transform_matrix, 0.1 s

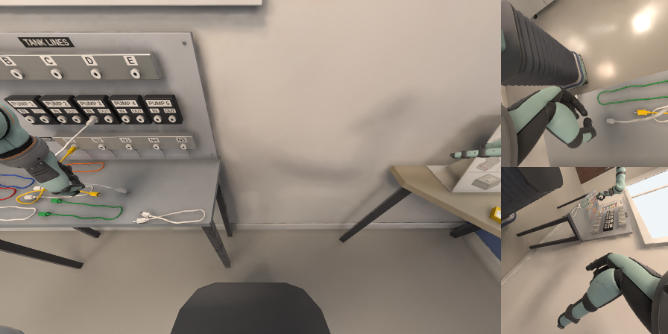R 343 -444 1154, 45 -12 -89, 26 97 0, 60, tips 13 -11 103, 13 89 104, 5 36 63. L 383 440 1040, 59 28 -76, 63 44 65, 0, tips 15 -29 90, 15 -48 91, 5 -36 62. Base. Head 0 43. Camera 130 -1 1380, 65 0 -76, 0 -100 0
right matrix: -0.855 0.259 0.450 0.343 0.230 0.966 -0.120 -0.444 -0.465 0.001 -0.885 1.154; gripper: 0.060; thumb: 0.013 -0.011 0.103; index: 0.013 0.089 0.104; middle: 0.005 0.036 0.063
left matrix: -0.512 0.627 0.587 0.383 0.855 0.436 0.280 0.440 -0.080 0.645 -0.760 1.040; gripper: 0.000; thumb: 0.015 -0.029 0.090; index: 0.015 -0.048 0.091; middle: 0.005 -0.036 0.062
base: 0.000 0.000 0.000
head: 0.000 0.749

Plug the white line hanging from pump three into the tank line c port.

right matrix: -0.855 0.259 0.450 0.344 0.229 0.966 -0.121 -0.443 -0.466 -0.001 -0.885 1.154; gripper: 0.061; thumb: 0.013 -0.010 0.103; index: 0.014 0.089 0.104
left matrix: -0.345 0.777 0.526 0.380 0.939 0.290 0.187 0.426 -0.007 0.558 -0.830 1.000; thumb: 0.015 -0.031 0.090; index: 0.015 -0.049 0.091; middle: 0.005 -0.037 0.062
